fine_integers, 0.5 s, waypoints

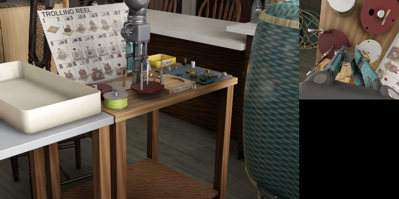R 629 33 96, 1 0 -100, 100 -10 1, 24. Camera -363 1101 473, 62 -71 -33, -75 -66 1
62878,3324,9633,23203,21045,78,2369

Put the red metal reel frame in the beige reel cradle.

64106,-7554,10275,23242,21063,50,1460
